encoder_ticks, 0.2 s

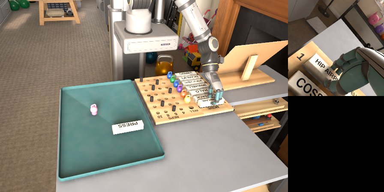R joints -2 55 28 98 77 -32 -73, 540 185 44, -2 -1 -100, 100 -2 -2, 19, tips 13 23 104, 19 55 105, 3 56 105. Torso joints 514. Base. Camera 1097 -300 548, -76 26 -60, 29 96 5
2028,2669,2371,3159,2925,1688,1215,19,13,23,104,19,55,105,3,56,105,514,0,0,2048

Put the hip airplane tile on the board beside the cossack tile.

2026,2676,2368,3156,2914,1689,1225,5,15,37,101,17,47,103,4,53,104,514,0,0,2048
